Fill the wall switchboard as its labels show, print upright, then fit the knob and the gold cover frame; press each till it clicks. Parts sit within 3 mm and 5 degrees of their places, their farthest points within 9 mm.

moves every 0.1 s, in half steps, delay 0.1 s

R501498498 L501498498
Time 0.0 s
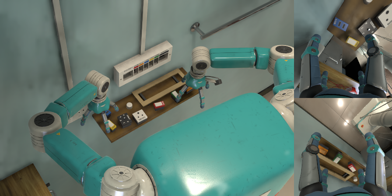C554 R564829494500600500413500451126t500427623i572500623m500572623r428500623e635766486 L471829462500600501587500548126t500573623i573500623m500427623r427500623e440756398

B500500501
B499500503
B498500505
B497500508
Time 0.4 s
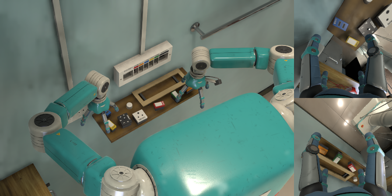C554 R563829494500600500413500451126t500427623i572500623m500572623r428500623e635766486 L471829461500600501587500549126t500573623i573500623m500427623r427500623e440756397

B497500508
B498501506
hold
hold
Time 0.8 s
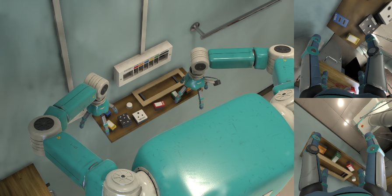C554 R562829493500600500414500450126t500427623i572500623m500572623r428500623e634766487 L470829459500600501587500550126t500573623i573500623m500427623r427500623e441756395

hold
R501496498
hold
hold
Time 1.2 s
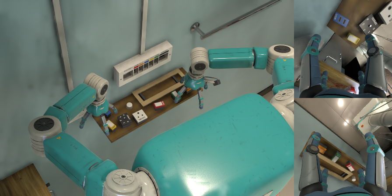C554 R562829493500600500414500450126t500427623i572500623m500572623r428500623e634766487 L470829459500600501587500550126t500573623i573500623m500427623r427500623e441756395

B500500500
hold
hold
hold
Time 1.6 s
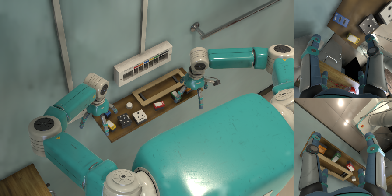C554 R562829493500600500414500450126t500427623i572500623m500572623r428500623e634766487 L470829459500600501587500550126t500573623i573500623m500427623r427500623e441756395

hold
hold
hold
hold
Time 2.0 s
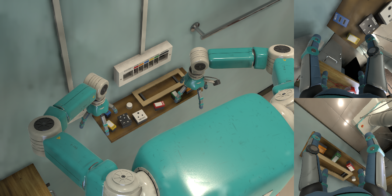C554 R562829493500600500414500450126t500427623i572500623m500572623r428500623e634766487 L470829459500600501587500550126t500573623i573500623m500427623r427500623e441756395

hold
hold
hold
hold
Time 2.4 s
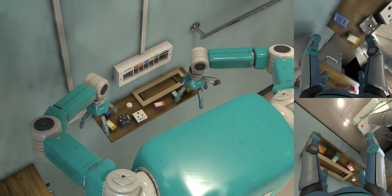C554 R562829493500600500414500450126t500427623i572500623m500572623r428500623e634766487 L470829459500600501587500550126t500573623i573500623m500427623r427500623e441756395

hold
hold
hold
hold
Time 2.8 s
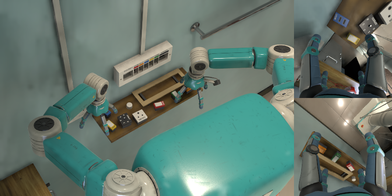C554 R562829493500600500414500450126t500427623i572500623m500572623r428500623e634766487 L470829459500600501587500550126t500573623i573500623m500427623r427500623e441756395

B494500500
B480500500
B466500500
B460500502
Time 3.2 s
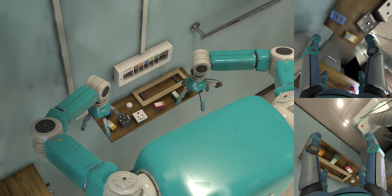C554 R566829487500600500413500450126t500427623i572500623m500572623r428500623e639766479 L474829453500600500587500550126t500573623i573500623m500427623r427500623e445756388

B462499502
B473499502
B488499503
B497499513
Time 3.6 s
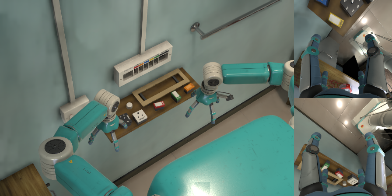C554 R572828476500600501413500450126t500427623i572500623m500572623r428500623e644766470 L480828441500600501587500550126t500573623i573500623m500427623r427500623e450756378

B500499529
R500496496 L500496494 B500500544
B500502553
B500504560
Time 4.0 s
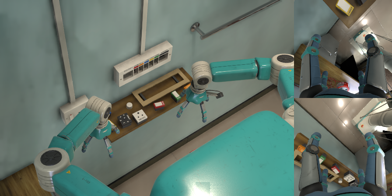C554 R561829476500600500419500441126t500427623i572500623m500572623r428500623e635766476 L473829432500600501581500558126t500573623i573500623m500427623r427500623e450756369

L497500501 B501505562
B501507557
B500509542
L504496501 B500511525
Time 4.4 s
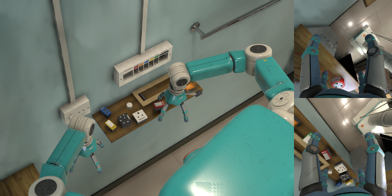C554 R540829473500600500431500428126t500427623i572500623m500572623r428500623e611766487 L461829414500600501569500572126t500573623i573500623m500427623r427500623e451756345

hold
R504496498 L503496502
hold
hold
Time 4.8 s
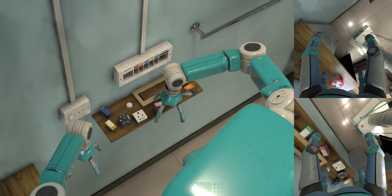C554 R538829473500600500432500426126t500427623i572500623m500572623r428500623e609766488 L461829413500600501568500574126t500573623i573500623m500427623r427500623e452756343

L501498498
hold
hold
B500500500
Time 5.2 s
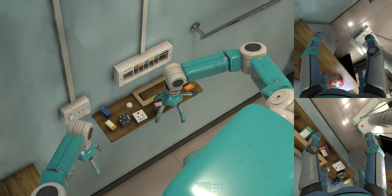C554 R539829473500600500432500426126t500427623i572500623m500572623r428500623e609766488 L461829412500600501568500574126t500573623i573500623m500427623r427500623e452756343

R501496498 L501496498
Re499504502 Le498502499
Re500508503 Le497506500
R502498501e502510504 L500498503e497510500
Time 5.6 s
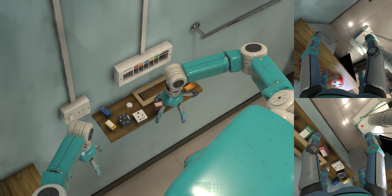C554 R539829472500600500433500426126t500427623i572500623m500572623r428500623e609767488 L461829412500600501568500574126t500573623i573500623m500427623r427500623e452757342

Re502512504 Le496512499
Re501516506 L504494498e494514498
R501494498e500518507 Le494516498
Re500518507 Le494518498
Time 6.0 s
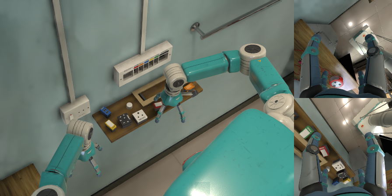C554 R539829472500600500432500426126t500427623i572500623m500572623r428500623e609770489 L461828412499600501568500574126t500573623i573500623m500427623r427500623e451760342

Re499520504 Le495518496
Re499520504 Le496516499
Re498520506 Le496518499
Re498522506 L501498498e496522499
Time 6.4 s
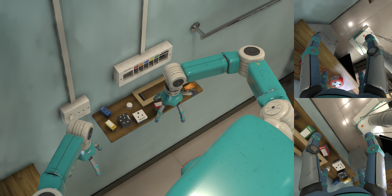C554 R539829472500600500433500426126t500427623i572500623m500572623r428500623e609775491 L461829412500600501568500574126t500573623i573500623m500427623r427500623e450764341

Re498522506 Le496520499
Re498522506 Le496520499
R501498498e498520503 Le497518500
Re498516503 L501498498e498514499
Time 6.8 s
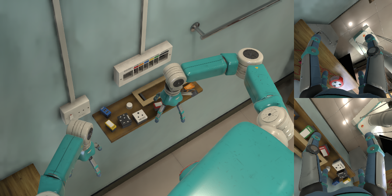C554 R539829472500600500433500426126t500427623i572500623m500572623r428500623e609779492 L461828413500600501568500574126t500573623i573500623m500427623r427500623e449768341

Re498512503 Le498512499
hold
R500498500e497508500 Le500508500
L501498498
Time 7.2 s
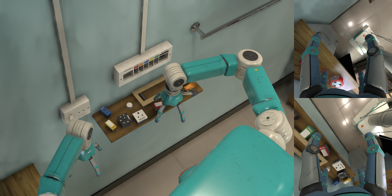C554 R539828473500600500432500426126t500427623i572500623m500572623r428500623e608781492 L461828413500600501568500574126t500573623i573500623m500427623r427500623e448770341

hold
hold
hold
E497497
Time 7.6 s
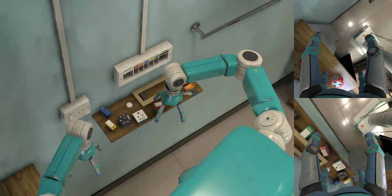C554 R539829473500600500432500426126t500427623i572500623m500572623r428500623e608782492 L461828412500600501568500574126t500573623i573500623m500427623r427500623e448770341

E479482
E452459
E429439
E425435
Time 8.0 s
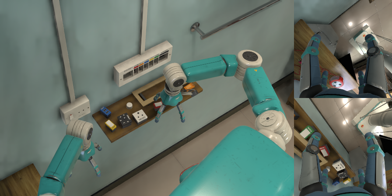C554 R539829473500600500432500426126t500427623i572500623m500572623r428500623e608782492 L461829412500600501568500574126t500573623i573500623m500427623r427500623e448770341

E443451
hold
hold
hold
